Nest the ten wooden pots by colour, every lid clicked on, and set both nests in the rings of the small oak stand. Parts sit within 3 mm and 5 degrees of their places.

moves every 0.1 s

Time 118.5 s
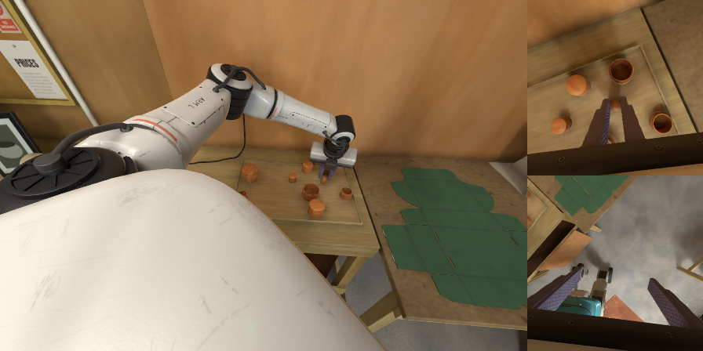C544 R593523227500600500555500416128e573477158 L553635386510594533596500471020e479542349 E557544

hold
hold
hold
L499496499
L496484499
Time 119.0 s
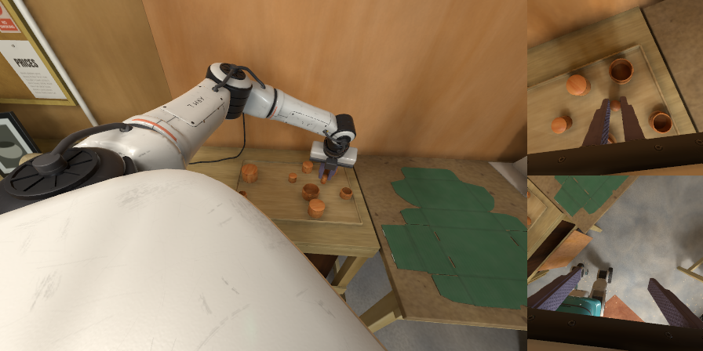C544 R593523227500600500555500416128e573477158 L553634385510594533596500471020e479542349 E557544

L484471497500500500500
L469467492501500499500
L458474489
L453482488
L450487488500500501500
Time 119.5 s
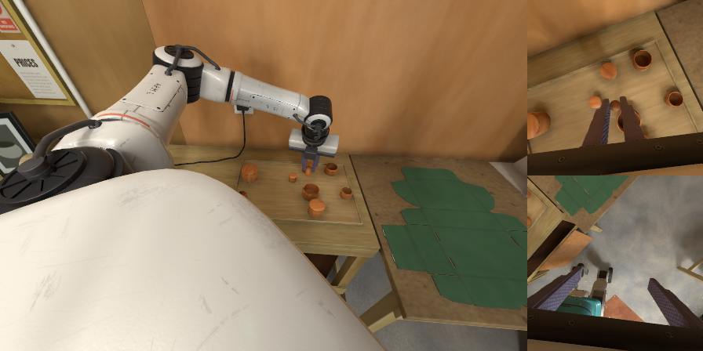C544 R593523227500600500555500416128e573477158 L533620380511593534596499471020e457535351 E557544

L449490488501500500500
L449493487
L449494487
L449496487
L448498487501499500500
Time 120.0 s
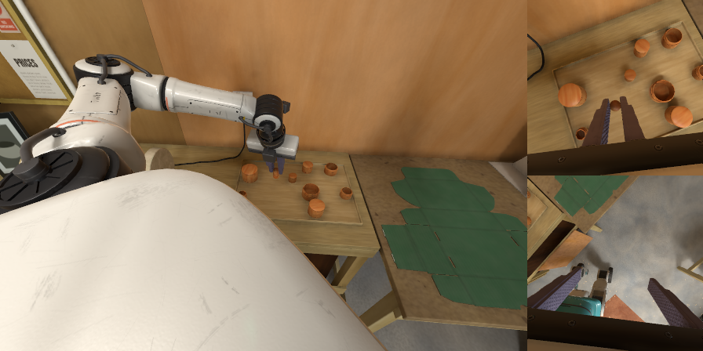C544 R593523227500600500555500416128e573477158 L505616373512593535596499471020e427537344 E557544

L448500487
L450502487e451511464
L455505489500500500500
L464507491
L477509494
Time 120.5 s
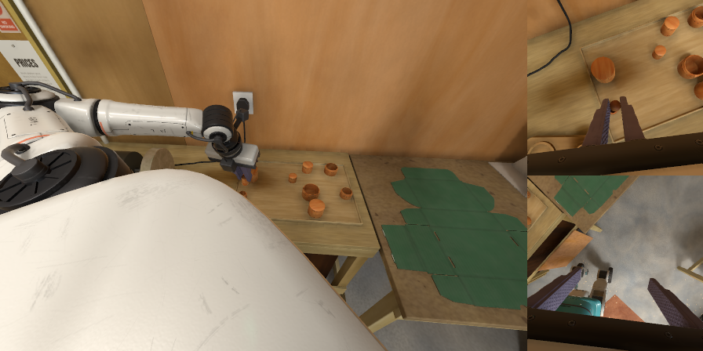C544 R593523227500600500555500416128e573477158 L481619367513592536596498471020e402542325 E557544

L489510497501500501500
L497507499
L499502500
hold
hold
L499511500
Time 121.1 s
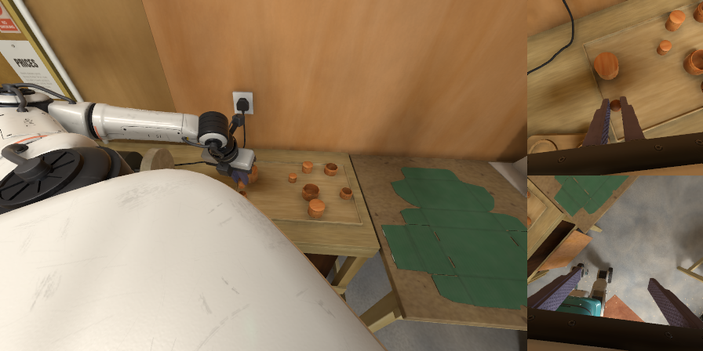C544 R593523227500600500555500416128e573477158 L480621366512592537596499471020e400542323 E557544

L498522499
L499523499e502502503
L500520500
L500516500
L500513500500500500510
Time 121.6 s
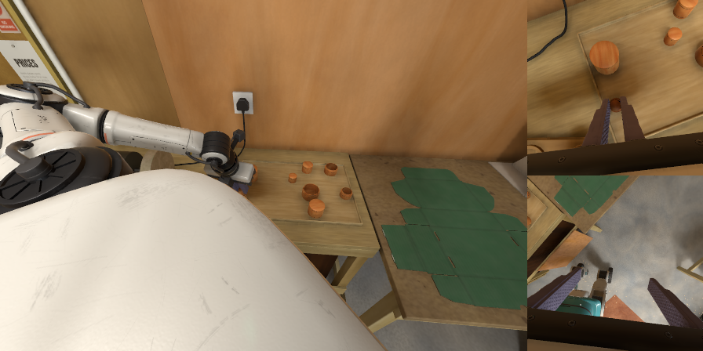C544 R593523227500600500555500416128e573477158 L479633366512592537596499471020e403542326 E557544

L500507500
L500502500
hold
hold
hold
L501490500499501500511
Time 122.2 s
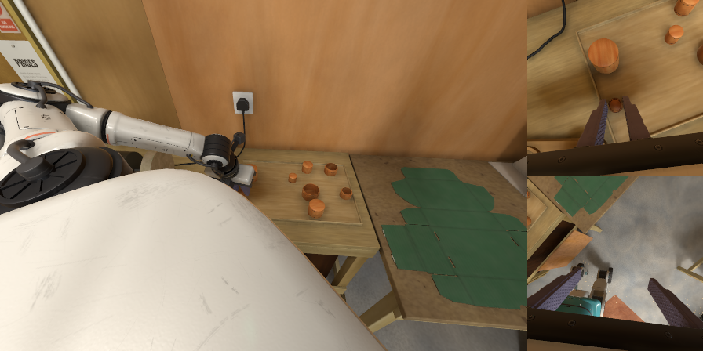C544 R593523227500600500555500416128e573477158 L479633366512592537596499471039e403542326 E557544

L504479502
L517477508497502501500
L533481514495504502500
L542487519495505503500
L543492520495505503500
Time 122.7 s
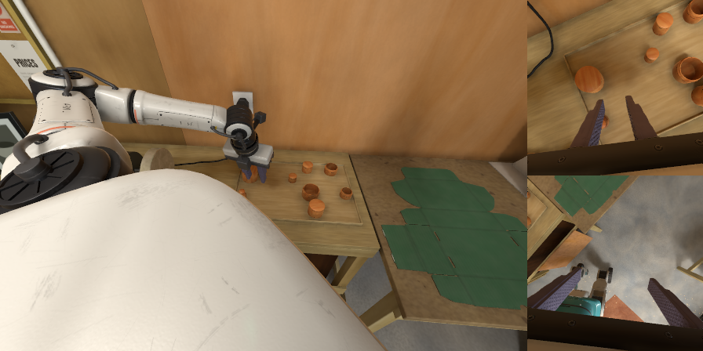C544 R593523227500600500555500416128e573477158 L494623373511595529594500465041e413540335 E557544

L543495520495504502500
L544497521495504502500
L544500521495505502500
L543502520495505502500e551492516
L537504517496504502500
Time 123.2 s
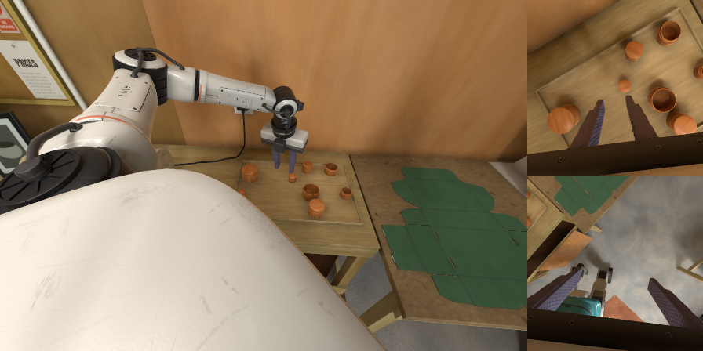C544 R593523227500600500555500416128e573477158 L518623384509598518590500457041e441536349 E557544

L530506514498503501500
L518509508498502501500
L508509504
L501506502
hold
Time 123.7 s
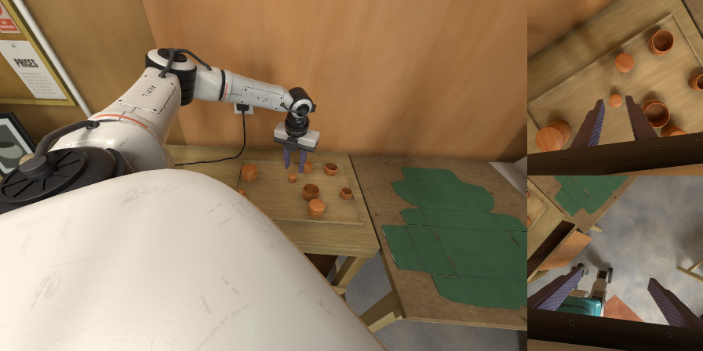C544 R593523227500600500555500416128e573477158 L524627387508599515589500455041e453536351 E557544

hold
L500500500
L500502500
L500512500
L500523500
L500526500
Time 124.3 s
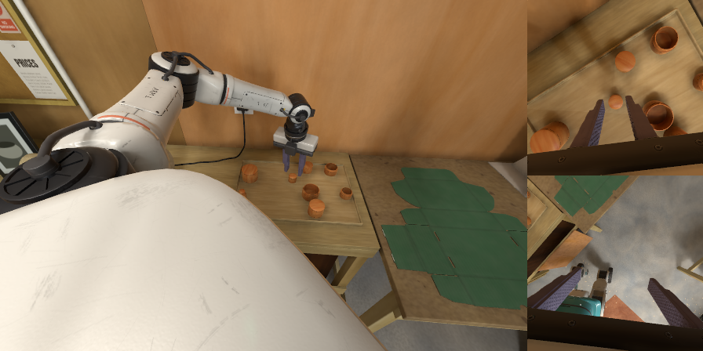C544 R593523227500600500555500416128e573477158 L524632387508598515589500455041e454538351 E557544

L500523500500500500478
L500513500
L500504500
hold
hold
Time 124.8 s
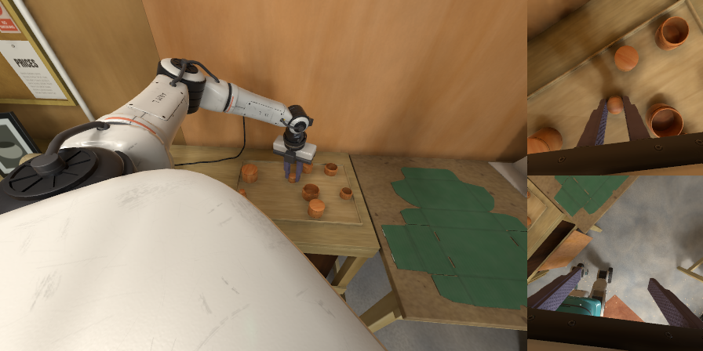C544 R593523227500600500555500416128e573477158 L524639387508598515589500455029e456540351 E557544

L500500500
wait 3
L498489499
L495478497
L484472492
L471471487
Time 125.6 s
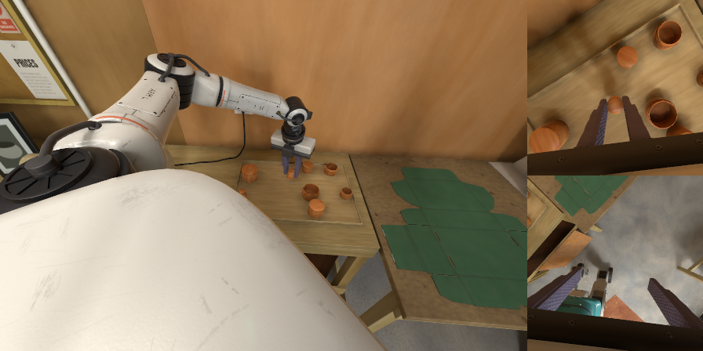C544 R593523227500600500555500416128e573477158 L521631386508598516589500455029e449538351 E557544

L463475483
L459481480
L457487479
L455491479
L455494479
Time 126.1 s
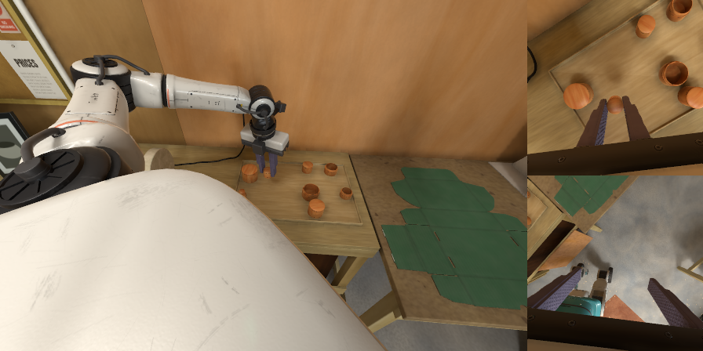C544 R593523227500600500555500416128e573477158 L498621375508598516589500455029e423538342 E557544

L456497479e457510470
L460502481
L469505485
L480508491
L492509496
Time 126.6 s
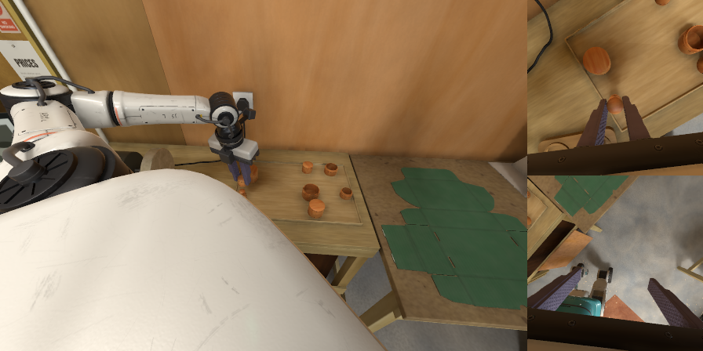C544 R593523227500600500555500416128e573477158 L480622366508598516589500455029e406542329 E557544

L497506499
hold
hold
hold
L500511499
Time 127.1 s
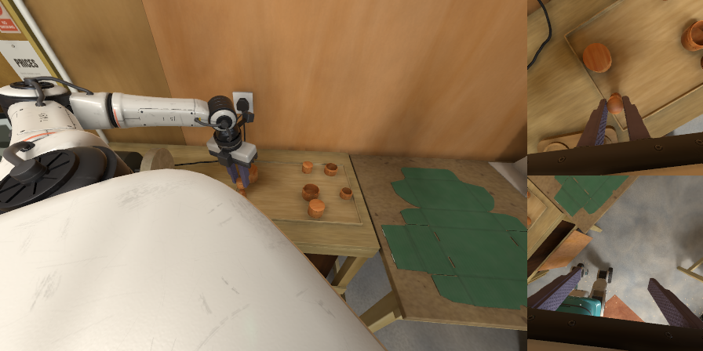C544 R593523227500600500555500416128e573477158 L479624366508598516589500455029e405542328 E557544

L500521499
L500521500
L500516500
L500511500
L500508500
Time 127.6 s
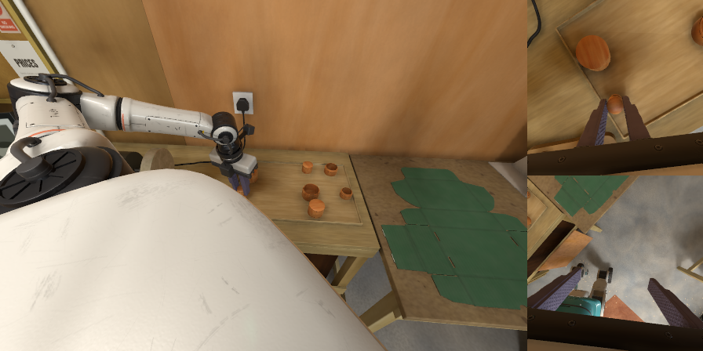C544 R593523227500600500555500416128e573477158 L479633366508598515589500455029e407541331 E557544

L500507500
L500507500
L500507500
L500509500
L500509500
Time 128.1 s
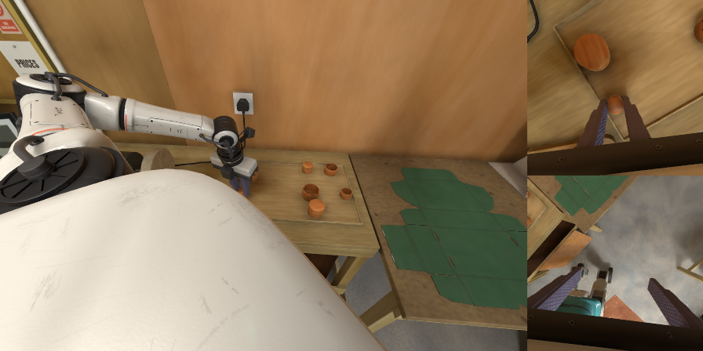C544 R593523227500600500555500416128e573477158 L479635366508598516589501455029e409541332 E557544

hold
hold
L499496500
L502483500e493504494
L516470501
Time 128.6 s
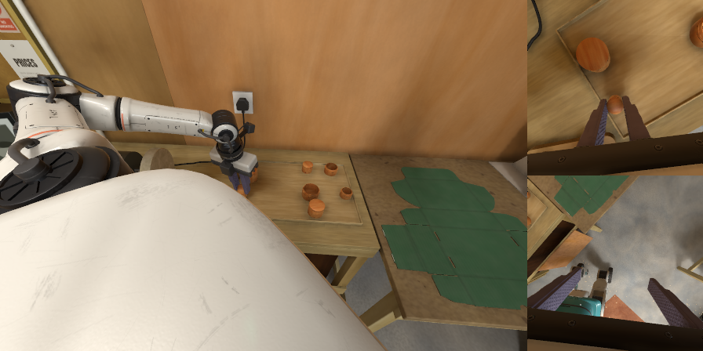C544 R593523227500600500555500416128e573477157 L480630366508598516589500455029e407541330 E557544

L531466500500500500500
L543473501
L550482502
L553488501
L553490501501500499500
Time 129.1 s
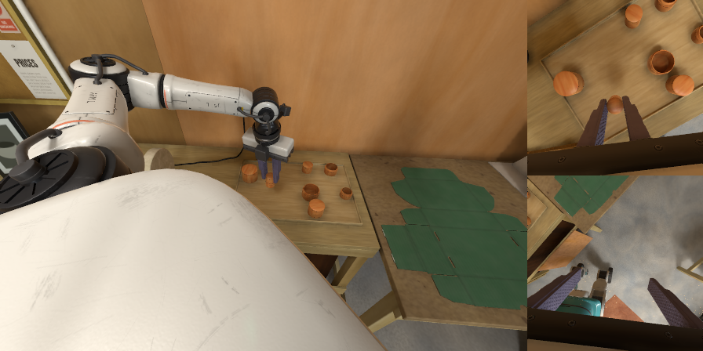C544 R593523227500600500555500416128e573477158 L506618367507599516589500455029e425537343 E557544

L554492501
L554494501e550488515
L554495502
L554495502
L554498501
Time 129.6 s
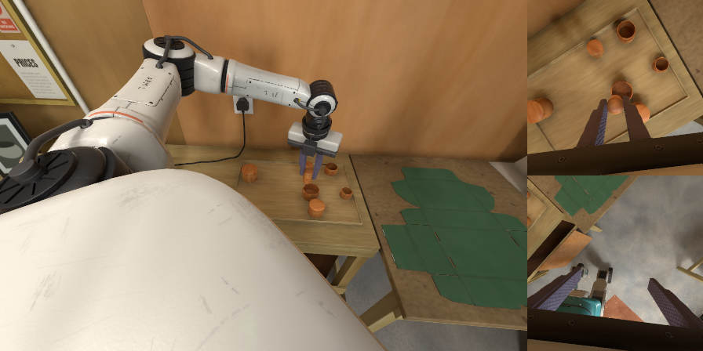C544 R593523227500600500555500416128e573477158 L536615367508598516589500455029e455532351 E557544

L554500501
L554501502
L553503502
L548505501501500499500
L540507501
